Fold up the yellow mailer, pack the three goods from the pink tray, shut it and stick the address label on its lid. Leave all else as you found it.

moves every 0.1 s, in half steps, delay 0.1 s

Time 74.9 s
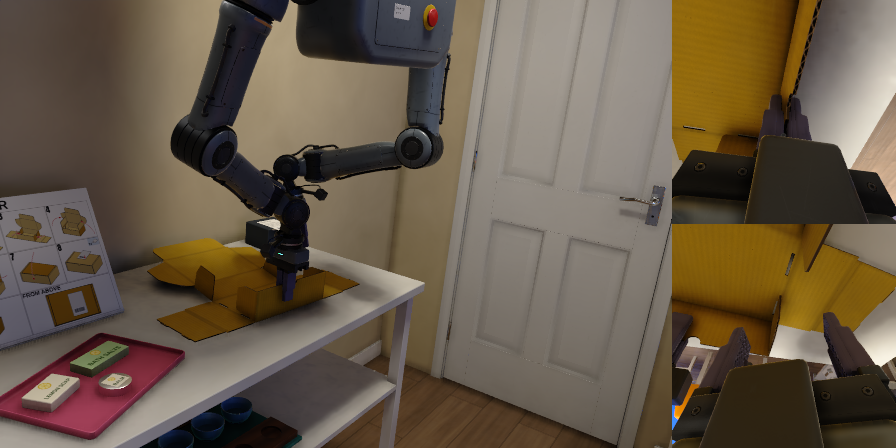C514 R490622636520597489518508598087e558544611 L486639592500600501577501436007e449540526

R470500526502440520500
R469504528501438516500
R468506526500438512500
R471506528502438510500
R470508526502438510503
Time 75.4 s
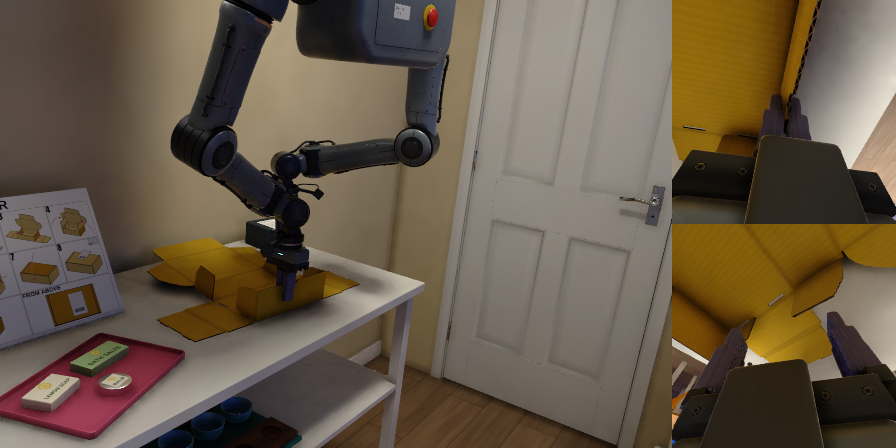C514 R480623644506600498453504588088e558543627 L486639592500600501577501436007e449540526

R470508526502438510500
R472506526500442510500
R485504517499464506500
R497502505
hold
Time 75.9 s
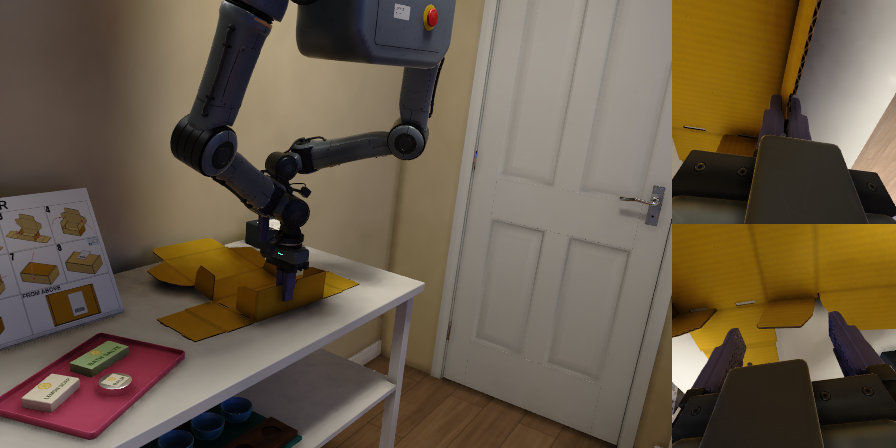C514 R475624649500600500421500562091e555541638 L486639592500600501577501436007e449540526

hold
hold
hold
R500524502500502500500
R501548504500504500500
R503554507500506500500
